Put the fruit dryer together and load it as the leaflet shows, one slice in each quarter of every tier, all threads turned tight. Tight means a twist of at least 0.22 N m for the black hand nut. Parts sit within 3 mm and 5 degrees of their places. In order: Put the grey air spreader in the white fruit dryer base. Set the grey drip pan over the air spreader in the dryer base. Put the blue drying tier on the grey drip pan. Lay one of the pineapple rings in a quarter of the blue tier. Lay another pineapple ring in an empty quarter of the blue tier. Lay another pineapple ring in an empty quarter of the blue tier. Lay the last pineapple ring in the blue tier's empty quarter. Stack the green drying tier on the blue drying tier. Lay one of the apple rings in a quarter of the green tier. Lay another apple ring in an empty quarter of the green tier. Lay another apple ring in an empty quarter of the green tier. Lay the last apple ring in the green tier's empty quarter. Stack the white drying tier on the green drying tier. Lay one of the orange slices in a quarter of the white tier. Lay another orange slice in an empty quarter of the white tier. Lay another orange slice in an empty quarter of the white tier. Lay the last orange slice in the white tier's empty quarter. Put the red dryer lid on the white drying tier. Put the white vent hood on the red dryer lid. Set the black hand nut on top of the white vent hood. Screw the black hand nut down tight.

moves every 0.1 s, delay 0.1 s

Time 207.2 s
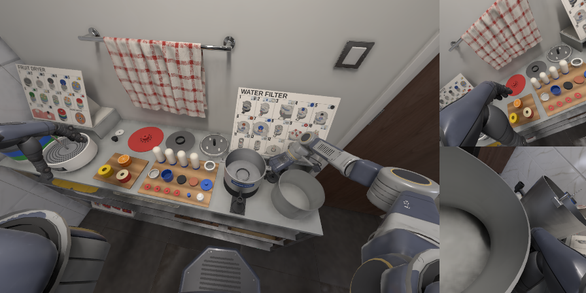C550 R565668342498600502404499471047t515505624i515589625m506544574r490540566l479539560e603585285 L396580309500600500491500400096t515512623i521394624m504394625r487393622l472396602e379592244 E505550

R500506499
hold
hold
Rt500504500i500495500
Rt500511500i500488500
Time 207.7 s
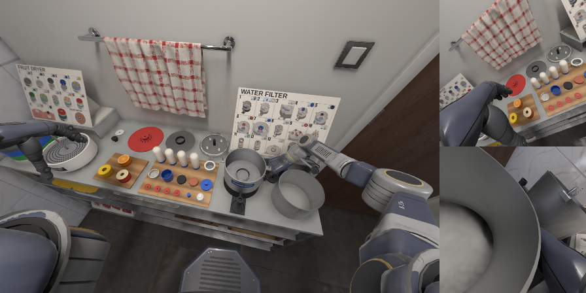C550 R565671342498600502404499471047t515505624i515589625m506544574r490540566l479539560e602586285 L396580309500600500491500400096t515512623i521394624m504394625r487393622l472396602e379592244 E505550

Rt500504500i500495500m500500499r500500499l500500499
Ri500497500m500499500r500500499l501500500
Rt500499500i500498500
Rt500504500i500494500m500500498r500500499l500500499
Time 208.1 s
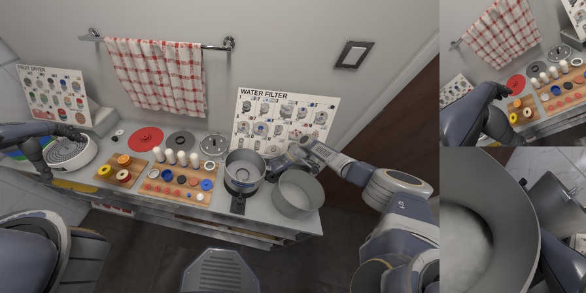C550 R565671342498600502404499471037t515510625i515582625m506543574r490540566l479539559e602586285 L396580309500600500491500400096t515512623i521394624m504394625r487393622l472396602e379592244 E505550

Rt500504500m500500497r500500497l500500498
Rt500500499i500499500m500501501r500500501l500500501
Rt500504500i500496500m500500501r499500500l501500500
Ri501496500m500500499r500500499l500501499
Rt501506500i501495500m500500497r500500497l500500497
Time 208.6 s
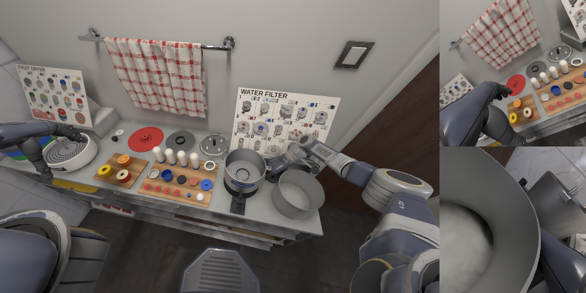C550 R565671342498600502404499471036t515510624i515579625m506544574r490540565l479539559e602586285 L396580309500600500491500400096t515512623i521394624m504394625r487393622l472396602e379592244 E505550

Rm500500497r500500497
Rm500500497r500501498l500500498
Rt500505500r500501498
hold
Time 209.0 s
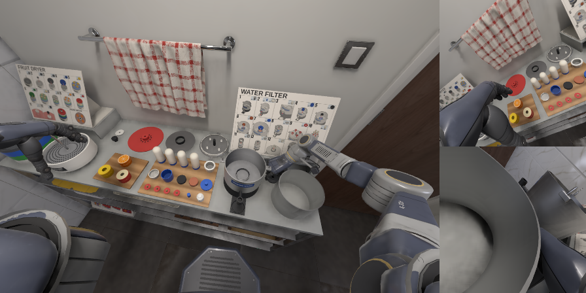C550 R565671342498600502404499471035t515512624i515579626m506543569r490541562l478539556e602586285 L396580309500600500491500400096t515512623i521394624m504394625r487393622l472396602e379592244 E505550

R500498499
R500492499
R501484499
R501478500e506488501
R501475502e505485502
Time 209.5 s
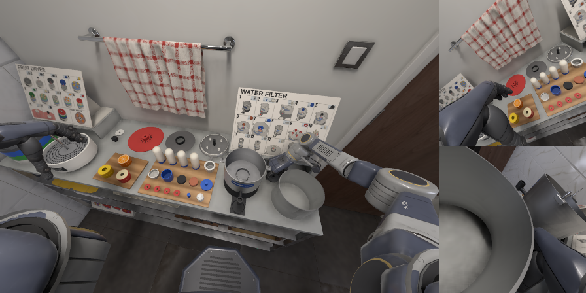C550 R565667342498600502404499471035t515511625i515579626m506543569r490541561l478540555e603585284 L396580309500600500491500400096t515512623i521394624m504394625r487393622l472396602e379592244 E505550

R501471504e505484502
R501467505e504484504
R503463507e504481502
R505459506e504479503
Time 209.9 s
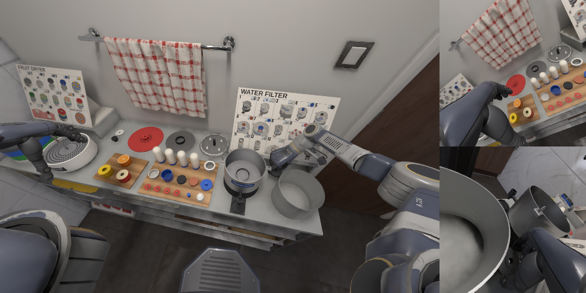C550 R566653344498600502404499471035t515512625i515579626m506543569r490541561l478540555e607575285 L396580309500600500491500400096t515512623i521394624m504394625r487393622l472396602e379592244 E505550

R506455503e506478499
R506452501e506476499
R505453497e507475496
R504456493e508477493
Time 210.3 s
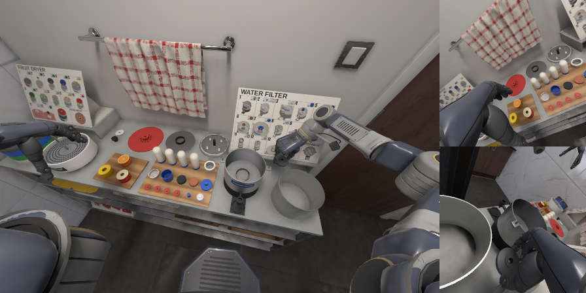C550 R568635346498600502404499471035t515512625i515579626m506543569r490541561l478540555e609567284 L396580309500600500491500400096t515512623i521394624m504394625r487393622l472396602e379593243 E505550

R503466493e506484493
R502477495e503489497
R502489497
hold
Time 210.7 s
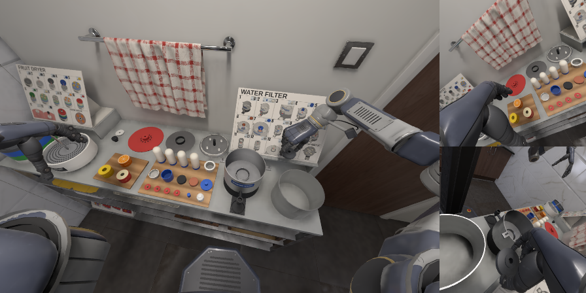C550 R569620344498600502404499471035t515512625i515579626m506543569r490541561l478540555e612559281 L396580309500600500491500400096t515512623i521394624m504394625r487393622l472396602e379593244 E505550

R500500499
hold
hold
L500500498
